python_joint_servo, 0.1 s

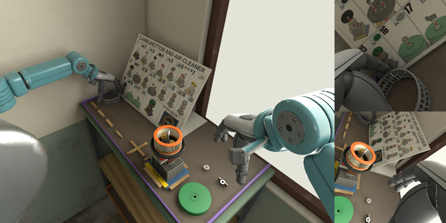R joints 141 64 -93 109 111 -76 9, 478 -239 265, 0 0 -100, 75 66 0, 93, tips 15 -8 124, 24 101 126, 6 100 125. L joints 100 46 -85 60 83 -54 6, 710 366 44, 0 0 -100, -99 16 0, 96, tips 15 10 124, 24 -104 125, 7 -103 125. Torso joints 198. Base. Camera 160 -263 620, 67 38 -64, 52 -85 4
right.servo_j([2.462, 1.110, -1.631, 1.908, 1.940, -1.325, 0.160])
right.gripper.move(0.093)
right.move_thumb(0.015, -0.008, 0.124)
right.move_index(0.024, 0.101, 0.126)
right.move_middle(0.006, 0.100, 0.125)
left.servo_j([1.747, 0.801, -1.485, 1.050, 1.449, -0.950, 0.112])
left.gripper.move(0.096)
left.move_thumb(0.015, 0.010, 0.124)
left.move_index(0.024, -0.104, 0.125)
left.move_middle(0.007, -0.103, 0.125)
torso.move(0.198)
base.move(0.000, 0.000, 0.000)

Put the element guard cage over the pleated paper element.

left.servo_j([1.747, 0.801, -1.484, 1.048, 1.451, -0.950, 0.110])
left.gripper.move(0.094)
left.move_thumb(0.015, 0.005, 0.125)
left.move_index(0.024, -0.100, 0.126)
left.move_middle(0.007, -0.099, 0.126)
